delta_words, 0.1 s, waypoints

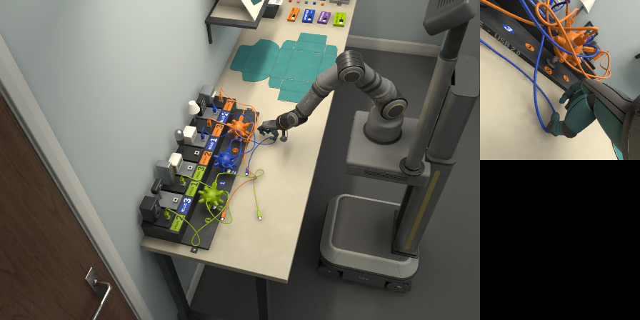R 16 1483 1357, -11 99 8, -84 -14 53, 12, tips 14 22 91, 14 57 91, 5 36 63. Base. Camera 1491, -5 77 64, 100 7 0

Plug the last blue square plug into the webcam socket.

R left 1 down 10 near 1 tipaway 0 open 1t500501500i500500500m500500500 B499500500
